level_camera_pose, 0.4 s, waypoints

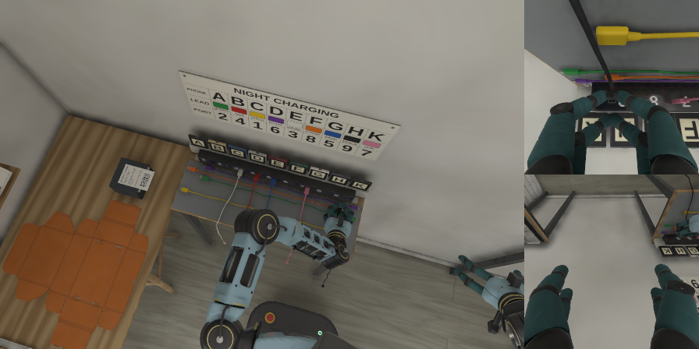R 553 998 93, 16 82 55, -96 0 28, 112, tips 19 -66 131, 19 66 131, -19 66 131, -19 -66 131. L 264 1320 338, 23 56 80, -96 0 28, 9, tips 18 13 131, 19 -13 130, -19 -5 130, -19 5 130. Base. Camera 2227, 0 94 33, 100 0 0
R638749273516582555404500528112t500500500i500500500m500500500r500500500 L566830334523556580404500528009t500500500i500500500m500500500r500500500 B500500500

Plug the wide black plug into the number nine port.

L566830335523555580404500528000t501478489i500534477m500532476r500469477
